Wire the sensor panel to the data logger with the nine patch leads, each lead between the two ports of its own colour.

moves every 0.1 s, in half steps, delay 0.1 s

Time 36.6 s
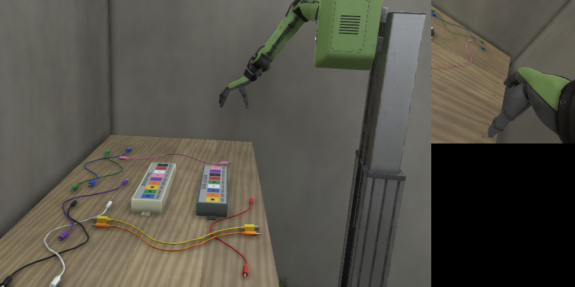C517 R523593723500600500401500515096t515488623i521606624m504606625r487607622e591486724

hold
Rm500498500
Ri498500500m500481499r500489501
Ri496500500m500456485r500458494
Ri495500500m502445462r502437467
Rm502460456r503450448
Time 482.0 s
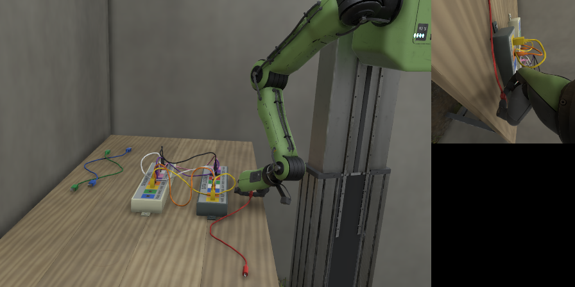C517 R533632565510567574401500513002t518535606i519558608m507545563r490542556e541540568

hold
R500498500500500500500t500503499m500500501
hold
hold
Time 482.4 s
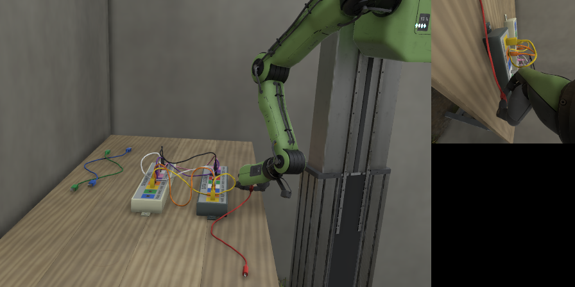C517 R533629565510567574401500514002t518534606i519558608m507545564r490542557e541536568

R500474498504496500500
R500446496508492498500t501505498i501494497m500499501r500500501
R500422494512484494500t501508496i502492495m500499500
R498408492516478488500t501510496i502491495m500500499r500500499
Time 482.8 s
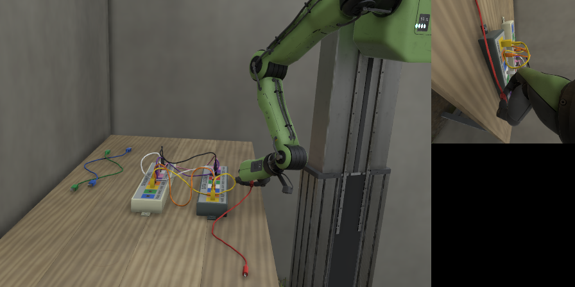C517 R533623564508565576401500511002t518534606i519558608m507545565r490542557e539533569

R494414488520472482500t501511494i502489493
R492430484524468478500t501513493i501487492r500501498
R490450484526468476500t502515492i502486491m500500499
R488466484526468474500t502516491i500484489
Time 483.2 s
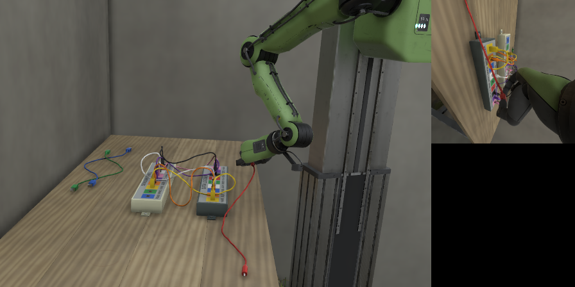C517 R532605562499553585401513491001t518535606i522558608m507545564r490543556e532524571

R488478484526468474500t503515492i498485490
R488486484526470474500t502511495i502489493m500501499r500500499
R486488482528470476500t501508496i502492495
R486490482528470476500
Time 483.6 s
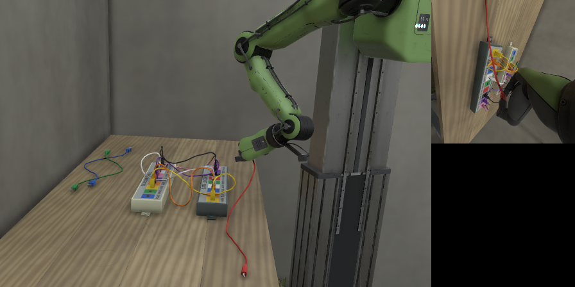C517 R528599559487537592410535473002t518535606i518558608m507545563r490543556e527522568

R486490484528470476500
R486488486528472476500
R488488488530472476500
R486488488530470476500
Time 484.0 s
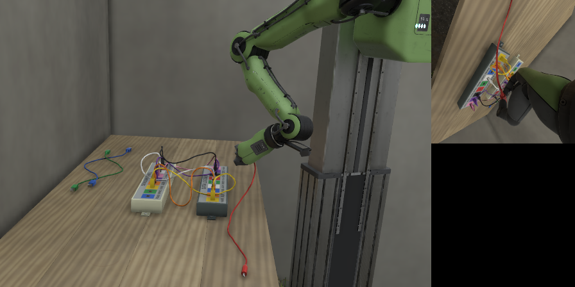C517 R525596555472521594426557465002t518534606i519558608m507546562r490543555e525522565

R484486488530472478500
R484486488530472478500
R486486488532472478500
R484486490532472478500
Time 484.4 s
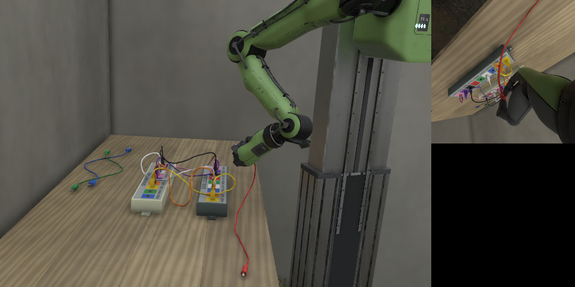C517 R521592553454507589446577466002t518534606i519558608m507546562r490543555e522522563

R484486490532472478500
R484486490534472480500
R482486490534472480500
R482486490534472480500
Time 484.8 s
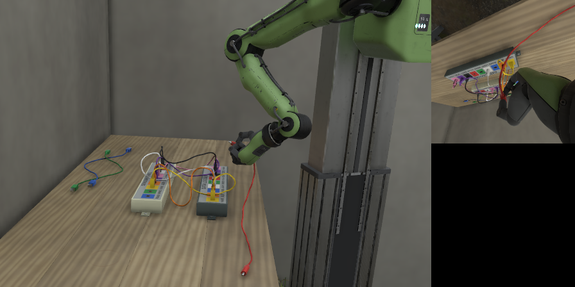C517 R516589550436495577466591477002t518534606i519558608m507546562r490543555e521521561

R482488490534474480500
R482490490534474482500
R480492490534476484500
R480494490534478484500
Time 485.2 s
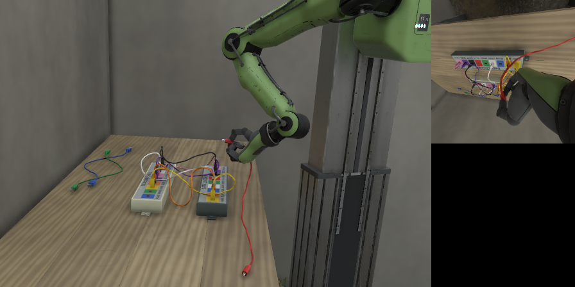C517 R512586547421489560483599497002t518534606i519558608m507546562r490543555e519520559

R484498492528482488500
R488500494520488492500
R494500496512494496500
hold
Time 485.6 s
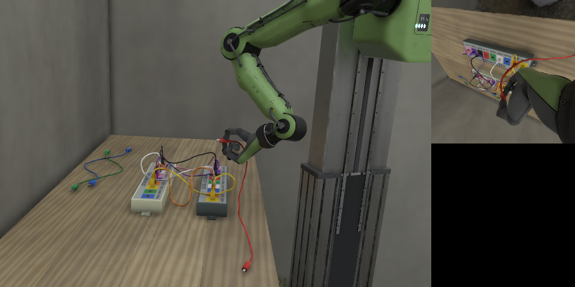C517 R507585545412486546492598515002t518534606i519558608m507546562r490543555e518520558

hold
hold
hold
R500500502
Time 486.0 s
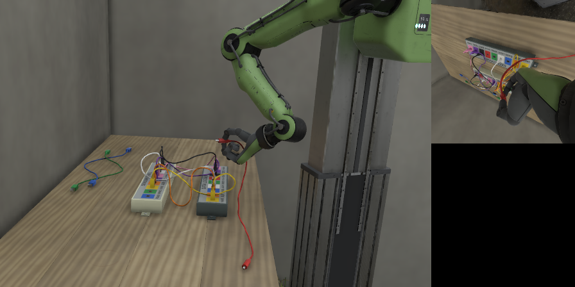C517 R507585545412485545492598518002t518534606i519558608m507546562r490543555e518520558

hold
hold
R502498502
hold
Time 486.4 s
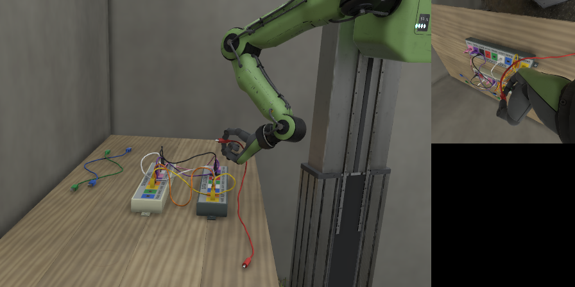C517 R507585545412485545492598517002t518534606i519558608m507546562r490543555e518520558

R500500500
hold
R500500500 B500500498
B502500491
